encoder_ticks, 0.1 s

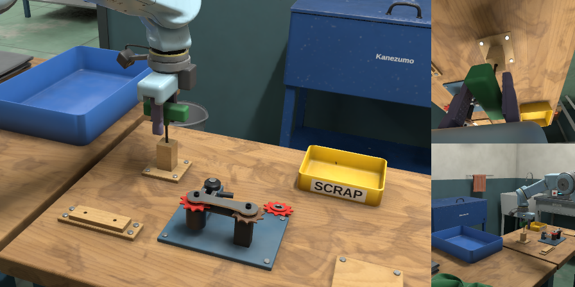R joints 5 47 -13 66 -13 80 49, 683 -125 904, 0 0 -100, 100 1 0, 42. Torso joints 424. Camera -14 -439 1272, 83 27 -48, 33 -94 4
2106,2586,1905,2799,1901,2958,2609,42,424

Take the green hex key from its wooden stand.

2106,2585,1905,2798,1900,2960,2609,2,424
